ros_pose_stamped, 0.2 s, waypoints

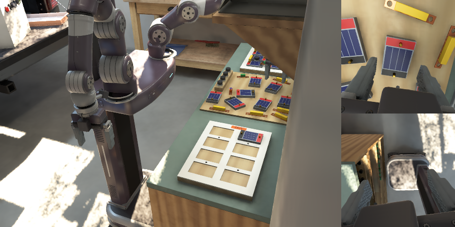R 102 -422 158, 0 1 -100, -99 -17 0, 94. L 558 349 68, 1 0 -100, 98 -21 1, 69. Base. Camera 679 -1033 782, -37 75 -56, 91 40 -7
right_pose: {position: {x: 0.1020, y: -0.4220, z: 0.1585}, orientation: {x: -0.765, y: 0.644, z: 0.003, w: 0.006}}
right_gripper: {position: 0.0940}
left_pose: {position: {x: 0.5576, y: 0.3492, z: 0.0678}, orientation: {x: 0.779, y: 0.627, z: 0.003, w: 0.001}}
left_gripper: {position: 0.0688}
base: {forward: 0.0000, left: 0.0000, turn_left: 0.000}

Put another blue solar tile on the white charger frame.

right_pose: {position: {x: 0.1019, y: -0.4219, z: 0.1585}, orientation: {x: -0.765, y: 0.644, z: 0.002, w: 0.006}}
left_pose: {position: {x: 0.5560, y: 0.3487, z: 0.0544}, orientation: {x: 0.779, y: 0.627, z: 0.003, w: 0.001}}
base: {forward: 0.0001, left: 0.0001, turn_left: 0.000}
